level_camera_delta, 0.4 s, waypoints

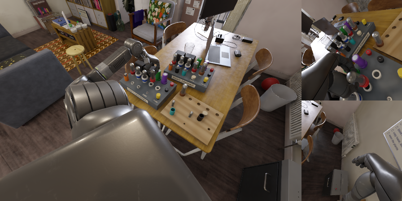R 597 115 33, 0 100 0, 85 0 53, 96, tips 15 -12 123, 21 106 124, 4 106 125, -13 107 122, -28 104 102. L 11 520 590, 0 100 0, -86 0 -52, 23, tips 15 -28 124, 24 -66 125, 6 -66 125, -10 -43 56, -22 -42 51. Base. Head 58 54. Camera 1451, 0 82 58, 100 0 0

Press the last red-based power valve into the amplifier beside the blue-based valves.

R501500500 L488521506501498501485t503477492i498512496m500510496r500500500l501501501 B500500500
